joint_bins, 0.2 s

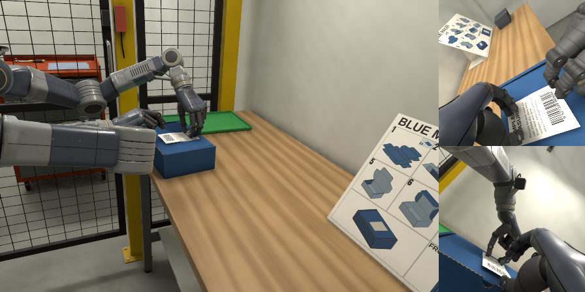R joints -11 75 -105 93 -15 -101 105, 492 142 961, 80 11 -59, 58 6 81, 31, tips 15 24 125, 24 69 125, 6 70 125, -10 41 65, -22 39 60. L joints 26 71 -45 57 78 -92 -53, 604 157 944, 1 0 -100, -28 96 0, 30, tips 15 -24 124, 24 -69 125, 6 -68 125, -10 -40 66, -22 -39 59. Torso joints 510. Base. Camera 289 -752 1321, 39 83 -40, 91 -40 6

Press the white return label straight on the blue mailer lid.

128 128 128 128 128 128 128 83 128 128 128 128 128 128 128 128 128 128 128 128 128 128 128 128 128 128 128 128 128 128 40 128 124 127 128 130 128 128 130 127 128 128 127 129 127 126 128 128 128 128
